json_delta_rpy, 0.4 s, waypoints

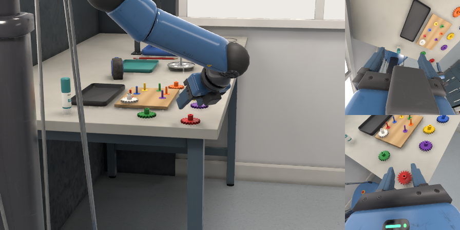R 328 -372 56, 71 37 -60, 47 -88 1, 45. L 530 -54 308, 0 0 -100, 0 -100 0, 94. Camera -1065 -302 434, 96 -2 -28, -2 -100 0

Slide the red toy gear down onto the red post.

{"right": {"position": {"x": -0.7, "y": -0.1, "z": -2.3}, "rotation": {"roll": 0.2, "pitch": 0.2, "yaw": 0.0}}, "left": {"position": {"x": 0.0, "y": -0.1, "z": 0.0}}}
